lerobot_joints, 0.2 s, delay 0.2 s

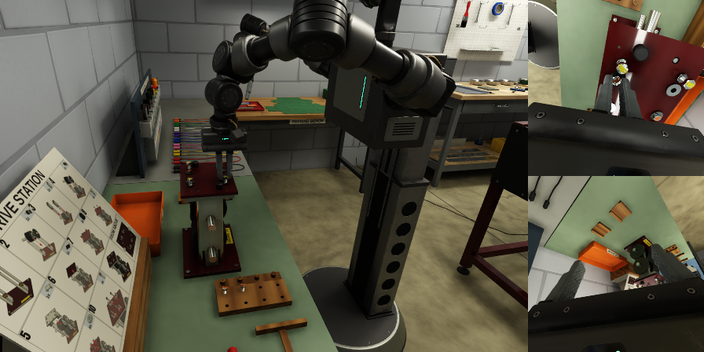R joints 119 70 -99 125 -70 19 95, 454 -333 1123, 25 40 -88, -85 53 0, 100. L joints 115 17 -124 93 -63 22 74, 564 176 1023, 0 0 -100, 100 0 0, 12. Torso joints 764. Camera 667 950 1394, -24 -87 -43, -97 24 4
{"right_j1.pos": 119.2, "right_j2.pos": 70.1, "right_j3.pos": -98.9, "right_j4.pos": 125.2, "right_j5.pos": -70.2, "right_j6.pos": 18.8, "right_j7.pos": 94.7, "right_grip.pos": 91, "left_j1.pos": 115.0, "left_j2.pos": 17.1, "left_j3.pos": -124.0, "left_j4.pos": 92.9, "left_j5.pos": -62.6, "left_j6.pos": 22.5, "left_j7.pos": 73.9, "left_grip.pos": 11, "t1.pos": 764.0}

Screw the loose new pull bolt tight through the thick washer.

{"right_j1.pos": 119.3, "right_j2.pos": 70.2, "right_j3.pos": -98.9, "right_j4.pos": 125.2, "right_j5.pos": -70.2, "right_j6.pos": 18.8, "right_j7.pos": 94.6, "right_grip.pos": 91, "left_j1.pos": 116.9, "left_j2.pos": 16.9, "left_j3.pos": -127.1, "left_j4.pos": 95.1, "left_j5.pos": -59.3, "left_j6.pos": 23.0, "left_j7.pos": 18.8, "left_grip.pos": 7, "t1.pos": 763.9}
